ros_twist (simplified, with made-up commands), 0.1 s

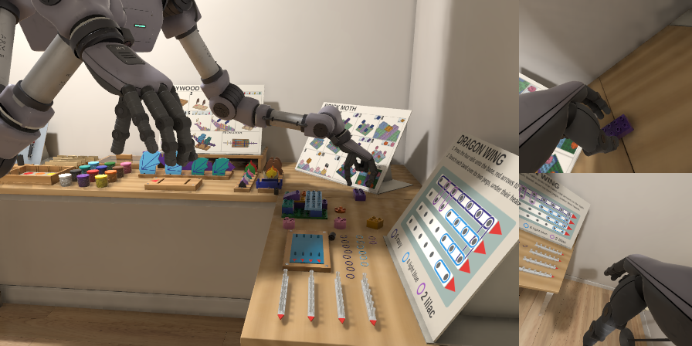R 450 -331 308, 0 0 -100, 100 0 0, 96, tips 15 -12 123, 26 105 124, 5 106 125, -16 106 122, -40 102 103. L 495 545 54, -1 0 -100, -91 -42 1, 41, tips 15 -18 125, 23 -75 126, 5 -74 126, -11 -40 66, -27 -38 59. Base. Camera 839 -745 414, -46 85 -25, 88 48 -1

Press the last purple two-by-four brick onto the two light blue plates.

right_twist: {linear: {x: 0.000, y: 0.000, z: 0.000}, angular: {x: 0.00, y: 0.00, z: 0.00}}
right_gripper: {position: 0.096}
right_thumb: {thumb_x: 0.000, thumb_y: 0.000, thumb_z: 0.000}
right_index: {index_x: 0.000, index_y: 0.000, index_z: 0.000}
right_middle: {middle_x: 0.000, middle_y: 0.000, middle_z: 0.000}
right_ring: {ring_x: 0.000, ring_y: 0.000, ring_z: 0.000}
right_little: {little_x: 0.000, little_y: 0.000, little_z: 0.000}
left_twist: {linear: {x: 0.000, y: 0.000, z: 0.000}, angular: {x: 0.00, y: 0.00, z: 0.00}}
left_gripper: {position: 0.042}
left_thumb: {thumb_x: 0.000, thumb_y: 0.000, thumb_z: 0.000}
left_index: {index_x: 0.000, index_y: 0.000, index_z: 0.000}
left_middle: {middle_x: 0.000, middle_y: 0.000, middle_z: 0.000}
left_ring: {ring_x: 0.000, ring_y: 0.000, ring_z: 0.000}
left_little: {little_x: 0.000, little_y: 0.000, little_z: 0.000}
cmd_vel: {linear: {x: 0.000, y: 0.000}, angular: {z: 0.00}}
